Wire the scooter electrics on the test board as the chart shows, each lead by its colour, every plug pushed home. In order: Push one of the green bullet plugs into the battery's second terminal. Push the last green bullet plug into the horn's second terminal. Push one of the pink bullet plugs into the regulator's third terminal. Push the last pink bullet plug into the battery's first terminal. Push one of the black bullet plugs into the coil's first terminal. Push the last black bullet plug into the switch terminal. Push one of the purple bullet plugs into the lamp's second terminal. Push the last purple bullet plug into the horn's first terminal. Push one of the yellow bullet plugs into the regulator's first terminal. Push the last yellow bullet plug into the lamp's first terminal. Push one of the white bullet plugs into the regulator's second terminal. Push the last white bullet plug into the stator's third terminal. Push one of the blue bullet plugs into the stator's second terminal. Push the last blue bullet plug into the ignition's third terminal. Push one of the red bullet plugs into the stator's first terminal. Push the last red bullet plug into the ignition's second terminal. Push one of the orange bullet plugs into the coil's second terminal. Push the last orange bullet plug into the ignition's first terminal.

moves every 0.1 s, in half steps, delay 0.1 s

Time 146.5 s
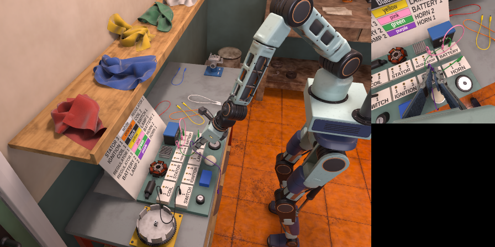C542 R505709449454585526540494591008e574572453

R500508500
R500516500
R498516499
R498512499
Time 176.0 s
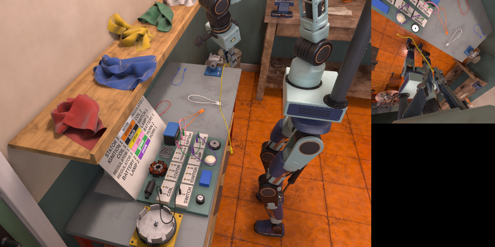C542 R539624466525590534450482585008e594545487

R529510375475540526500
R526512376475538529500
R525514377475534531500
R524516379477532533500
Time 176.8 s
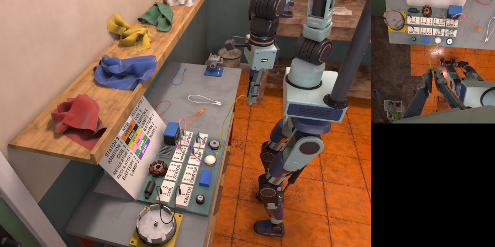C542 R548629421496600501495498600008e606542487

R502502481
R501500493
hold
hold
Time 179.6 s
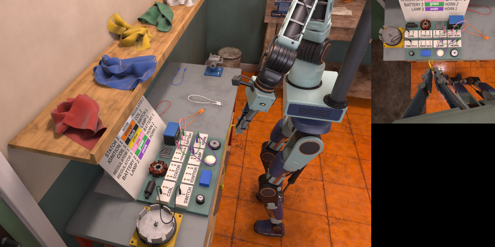C542 R539666425468594508503492600008e600546477

R420578534500510520500
R408566537499510517500
R399554538498512516500
R394540538496512515500
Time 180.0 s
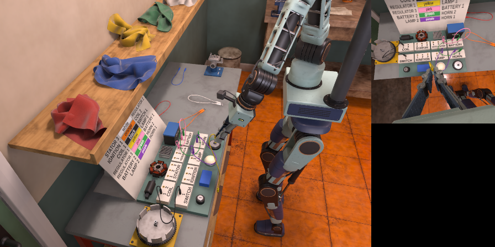C542 R520682432458590511512494599008e591553466

R391530539496512512500
R388528539494512511500
R390534536495510509500
R402552535495508509500
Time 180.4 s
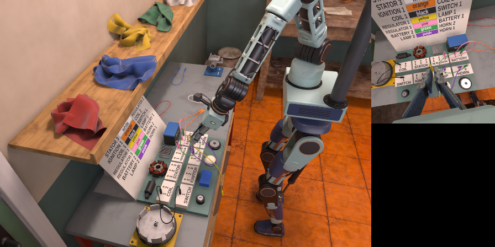C542 R497689440453587512520498598008e579561462

R419570528497508508500
R450574519498506506500
R475568509
R492550501
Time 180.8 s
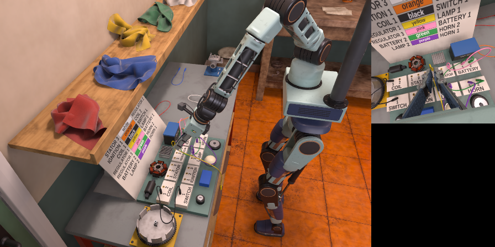C542 R486705444451586512524500597008e570574454

R497532500
R499516502
R499506502
hold
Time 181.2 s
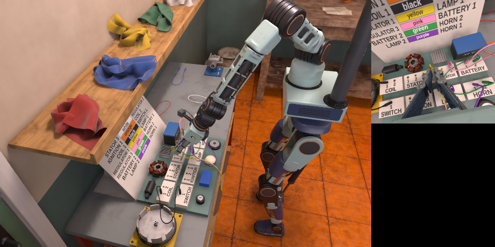C542 R486709444450586512524500597008e570578450

hold
hold
hold
hold
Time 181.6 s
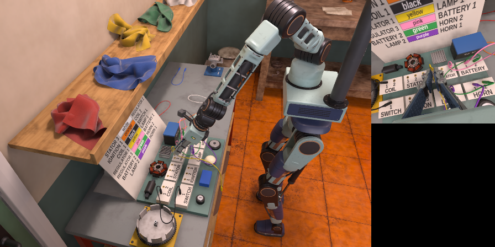C542 R486709444450586512524500597008e570578450

R500504497502500501500
R498508496504500501500
R498510496
R498510499
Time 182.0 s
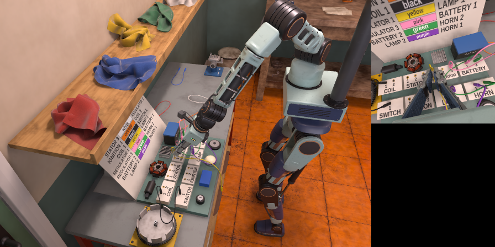C542 R485711443450585514524498597008e570580449

R500510500
R500510500
R500510500
R500510500
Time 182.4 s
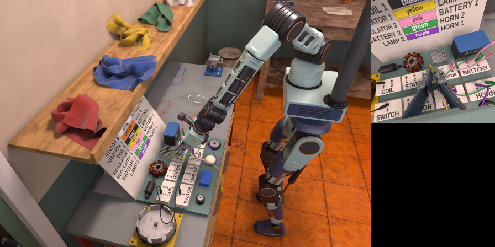C542 R485713443450585514524498597008e570581447

R500508500
hold
hold
hold
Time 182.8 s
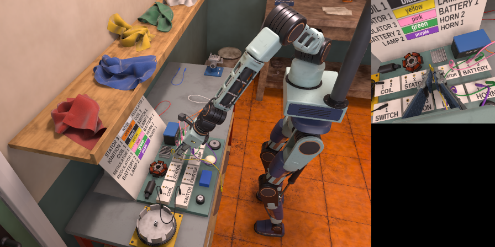C542 R485713443450585514524498597008e570582446

hold
R500510500
R500516500
R501518498
R503516500
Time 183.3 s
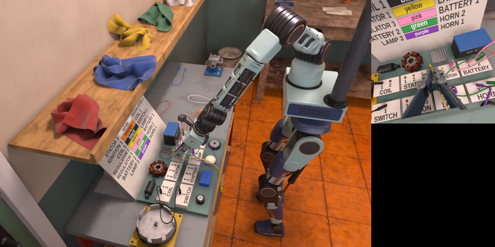C542 R485714443449585514524498597008e570583445

R503520500
R503524500
R503528500
R503524500
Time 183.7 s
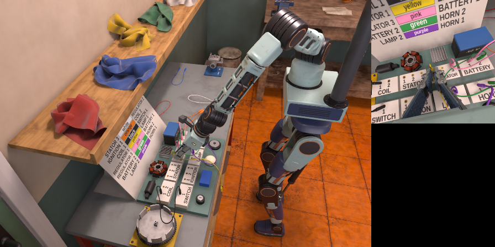C542 R485716443448585514524499597008e571585443

hold
hold
R503514500
R503504500499500494514
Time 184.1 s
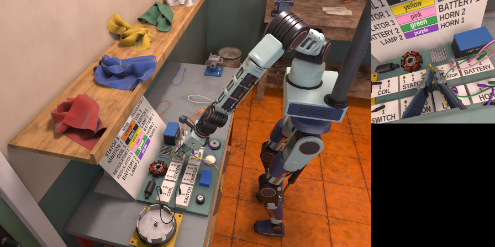C542 R485716443448584514524499597008e571585443

hold
R503502500
hold
hold
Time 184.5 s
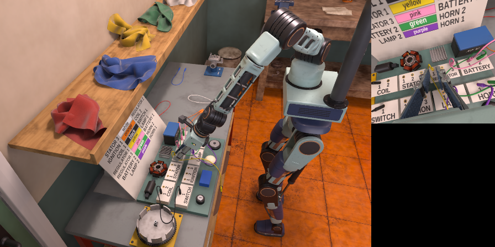C542 R486716443450585514524498597022e570584445

hold
hold
hold
R504478498
R512454497
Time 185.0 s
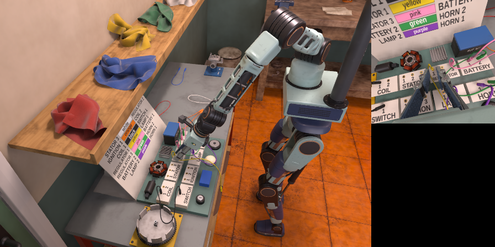C542 R486714443450585514524498597022e570582446

R529432495498498499500
R547430491497498495500
R580450486491496488500
R608478486485496483504
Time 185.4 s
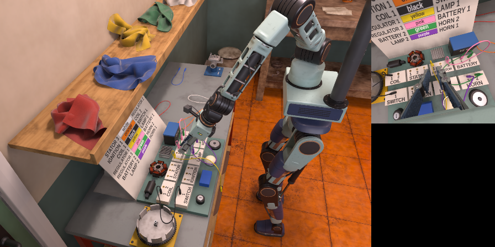C542 R497701441453588510522501598022e577568454

R622504487484496482500
R625522486482496481507
R623536489485496480500
R619542494488496483500
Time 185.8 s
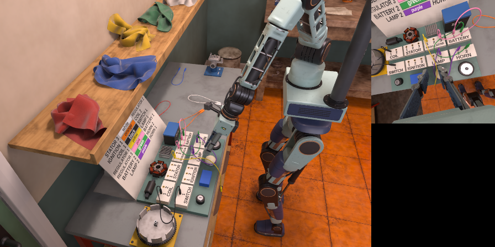C542 R523704439464593497520511597030e585561458

R613554505491498488500
R600562515498502493500
R575574531509506505500
R547582544520508516500
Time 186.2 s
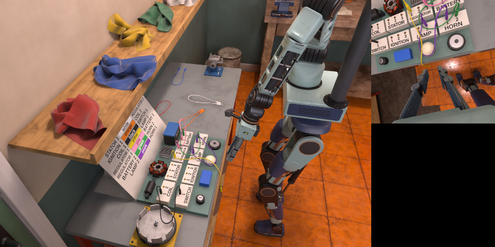C542 R544717442468595496521511597030e599570439

R521578544522506520500
R500568536519506518500
R493554525513504513500
R497540513
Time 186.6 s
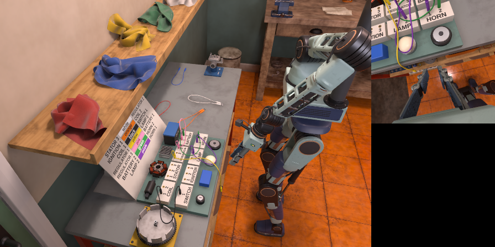C542 R546732450456589511525500597030e617595419

R500522503503500502500
hold
hold
R502500501
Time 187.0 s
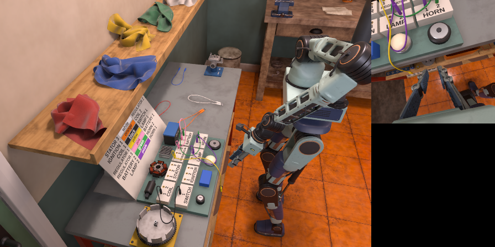C542 R546735450455589512525499597030e618599418

hold
hold
R493510477500500500510
R486522453
R482530435
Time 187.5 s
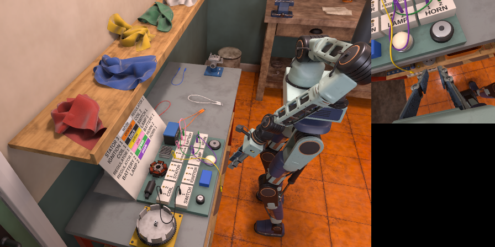C542 R544737445455589512525499597040e617600417

R479534430500502503500
R477538429
R477538436
R478532450499498502500
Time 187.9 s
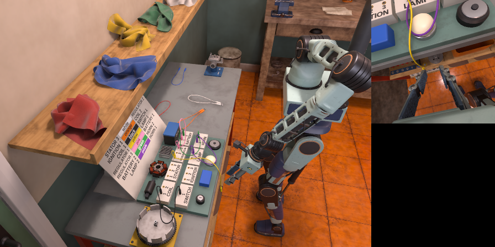C542 R540745431455588513526499597040e613607416

R480526467
R486520482500500503500
R489514491
hold
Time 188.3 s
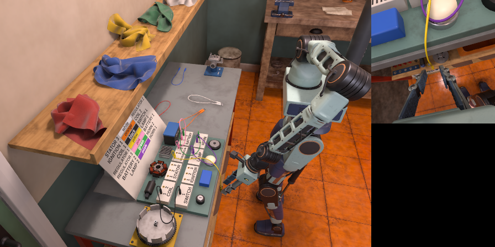C542 R536750426453587513526499597040e612612415

hold
hold
hold
hold
R493506502498500496488
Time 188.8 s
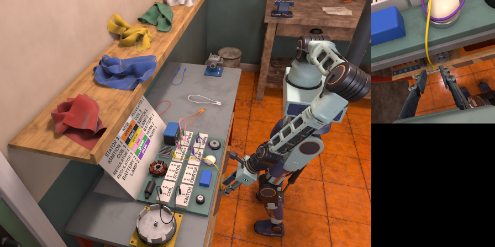C542 R536750426453587513525499597040e612612415

R486512505498500493500
R481514508498500493500
R484512508498500493500
R492508504
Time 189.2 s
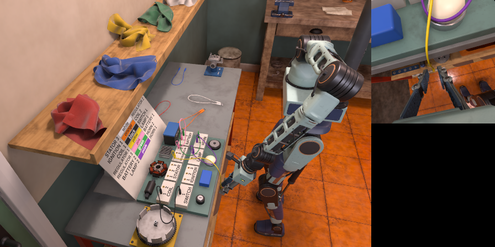C542 R533752427457589512525500597028e603612416

hold
hold
R499500502500500500472
R499500502
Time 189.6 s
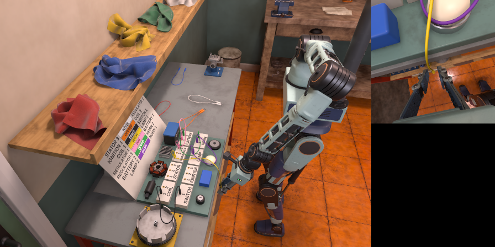C542 R533753427458590511525500597028e601612417

hold
hold
hold
hold
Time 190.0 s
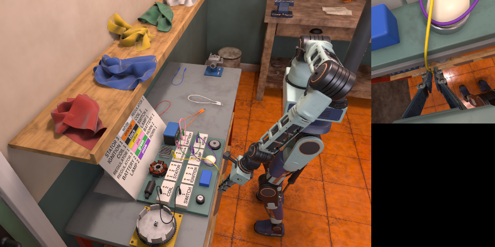C542 R533753427458590511525500597008e601612417

hold
hold
R510478497
R521454496
R531432493502504501500
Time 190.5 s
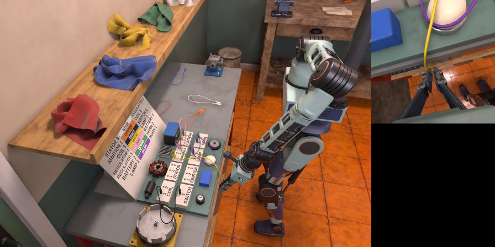C542 R535748427458590511525500597008e604607417

R532416495503508502500
R531398493506510505500
R525388497507510508500e548408535
R512382504507512508500e537408544
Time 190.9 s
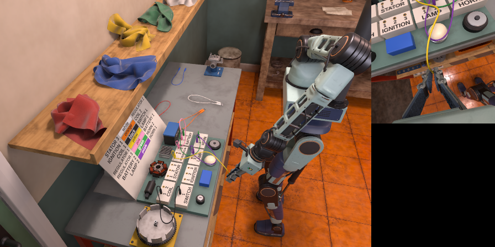C542 R541727426455588516531498595008e614588423

R491382511507510508500e522414550
R463390522505506507500e499424553
R438402530e478436554
R418418537502498501500e458446553
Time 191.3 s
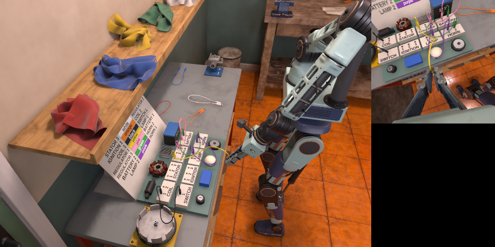C542 R535703430453586520535497593008e614571434

R405434540500492503500e443458550
R395452543499490502500e432468548
R394470544497488500500
R402508540496488499500
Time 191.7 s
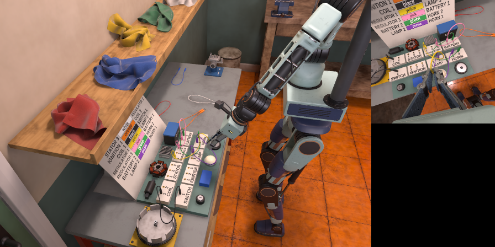C542 R513692439451586517529498596008e599564445

R418542533497490500500
R448564520499494502500
R481568508
R497556500
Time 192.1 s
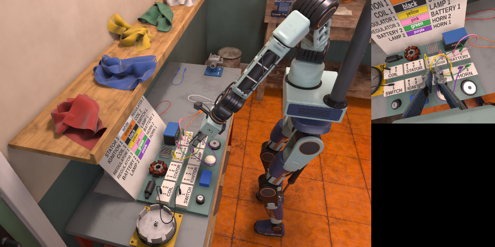C542 R501704444451586513524499597008e587573442

R501538498
R501520498
hold
hold
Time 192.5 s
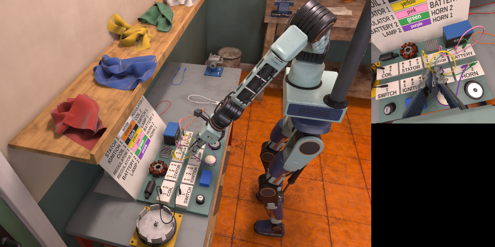C542 R501709443450586513524500597008e586577438

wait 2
R503502500
R505506497
R508508496
R507508495
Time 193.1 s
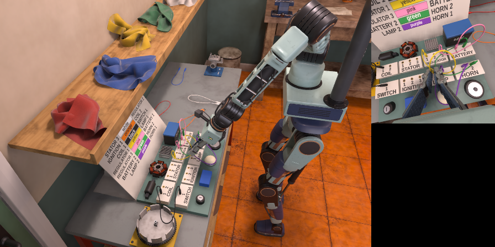C542 R502710443450586513524500597008e587578437

R504506498
R500506500498500499500
R496506502
R495506503
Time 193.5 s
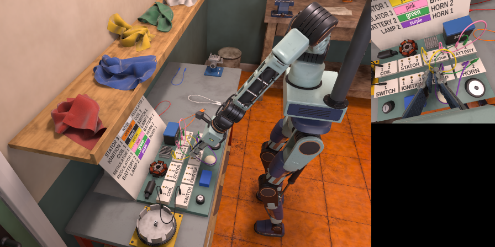C542 R502712443451586512524500597008e586579437

R496506502
R497504500
R496504502
R500500500
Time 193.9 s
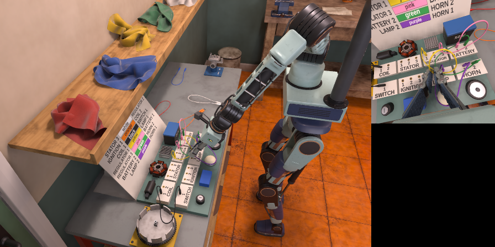C542 R501712443451586512524500597008e585580437

hold
hold
hold
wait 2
R503502500
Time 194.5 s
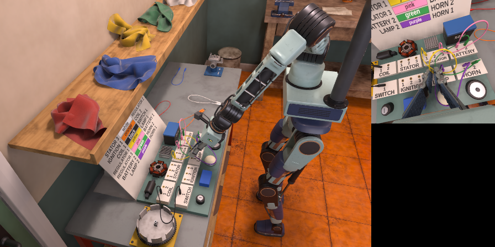C542 R501712443451586512524500597008e585579437

R503506500
R503508500
R503510500501500498500
hold
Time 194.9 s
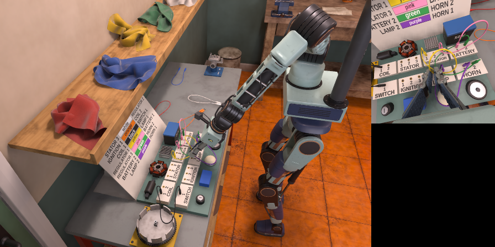C542 R501712443450586512524500597008e586580436

R500506500
hold
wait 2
R500508500
R500512500
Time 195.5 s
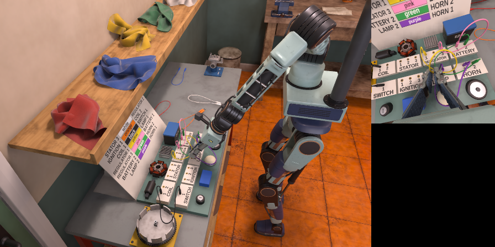C542 R502713443451586513524500597008e586581436

R501516498
R501516498
R501520498
R503522500
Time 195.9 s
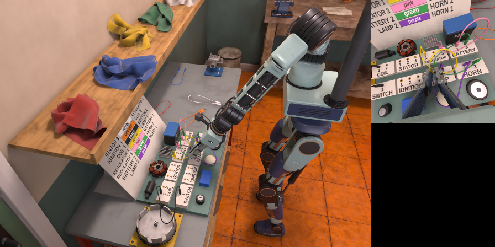C542 R502714443450586513525500597008e586582435

R503526500
R504528498
hold
hold
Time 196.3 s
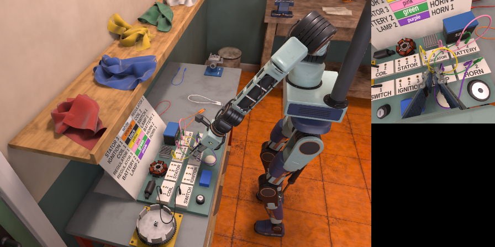C542 R501716443449585513525500597008e586584433

R504510498
R503504500501498496514
R503502500
hold
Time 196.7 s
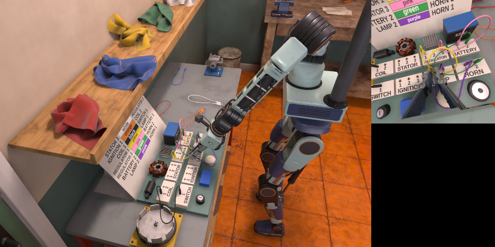C542 R502716443450586513524499597012e586583434

hold
hold
hold
R500500500
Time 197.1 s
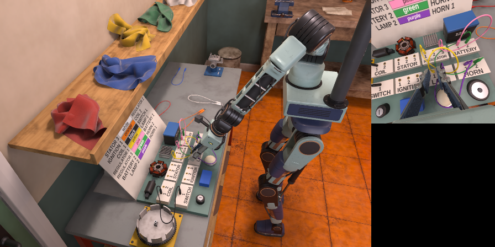C542 R502716443451586513524499597021e585583435

hold
hold
R506478499
R510452497
R515426497
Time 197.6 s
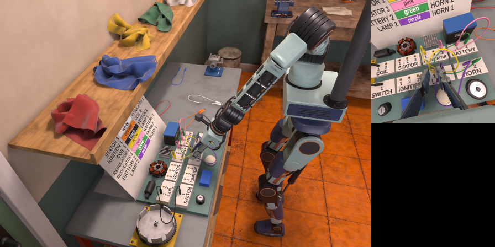C542 R503711443451586512524500597022e587578437

R522412504500502497500
R530408523498506493500
R536416548495510486509
R537462580493516477500
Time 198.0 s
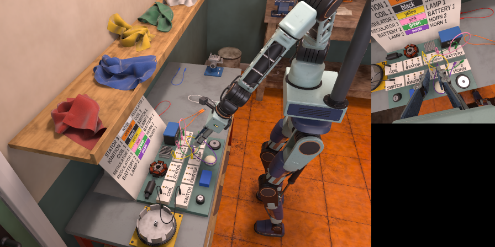C542 R509692448455589512527500596024e592560454

R534508603491520470517
R533540610489522466500
R534550606486522466500
R537550598482522468500
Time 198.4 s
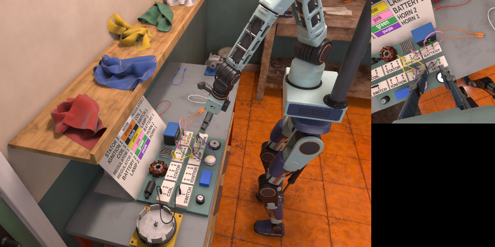C542 R516698470479597510542500591040e578556476

R540548592479524468500
R543546587475524470500
R546544584474524472500
R552540586469526471500
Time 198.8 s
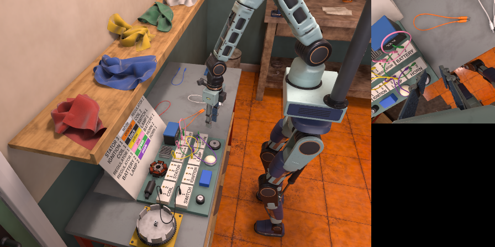C542 R525708489501600495557503582040e565560501

R555538589466528468500e470542645
R552534596463526469500
R548530601462522470500
R539522609463514469500
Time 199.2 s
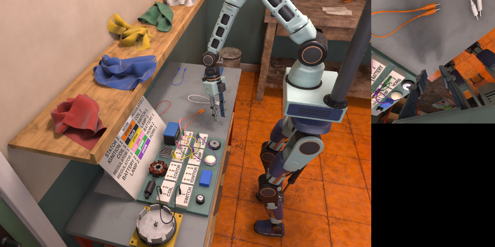C542 R536715510520592468573508568040e560571532

R528514616466504468500
R510506617472492471500
R493498616478482473500
R479496608485474473500
